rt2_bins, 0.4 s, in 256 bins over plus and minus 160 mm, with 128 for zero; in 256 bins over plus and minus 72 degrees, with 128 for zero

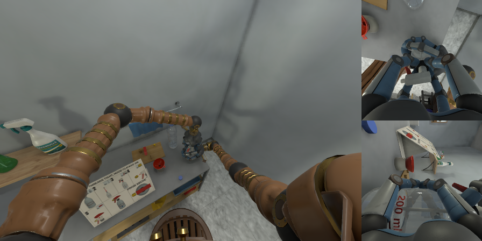R 581 -97 132, -13 99 1, 70 8 71, 4, tips 0 -18 174, 5 -4 173, -5 5 173, -19 1 171. L 590 -164 212, 1 1 -100, 98 -20 0, 25, tips 0 22 177, 21 -1 176, -3 -22 177, -24 2 178. Base. Camera 118 -14 1038, 67 -9 -74, -14 -99 0

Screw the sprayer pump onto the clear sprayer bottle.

0 128 128 128 128 128 128 255 128 128 128 128 128 128 128 128 128 128 128 128 128 128 128 128 128 128 241 128 127 128 128 128 128 128 128 128 128 128 127 128 128 128
